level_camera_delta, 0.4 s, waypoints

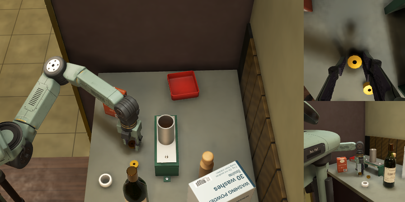R -141 1416 846, 0 100 0, 94 0 -34, 42. Base. Camera 1442, -3 80 60, 100 4 0

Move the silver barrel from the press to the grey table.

R500486500501501500539 B500500500
